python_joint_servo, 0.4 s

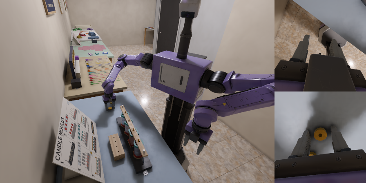R joints 141 104 15 123 40 91 -67, 347 -393 16, 0 0 -100, 94 -35 0, 49. L joints 152 62 25 128 -49 -83 69, 399 280 188, 0 0 -100, -3 -100 0, 51. Torso joints 768. Base. Camera 872 341 718, -65 -55 -52, -66 75 3
right.servo_j([2.469, 1.816, 0.256, 2.153, 0.695, 1.580, -1.164])
right.gripper.move(0.049)
left.servo_j([2.650, 1.077, 0.432, 2.228, -0.861, -1.453, 1.213])
left.gripper.move(0.051)
torso.move(0.768)
base.move(0.000, 0.000, 0.000)

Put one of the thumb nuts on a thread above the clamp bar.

right.servo_j([2.444, 1.821, 0.310, 2.170, 0.695, 1.618, -1.181])
right.gripper.move(0.000)
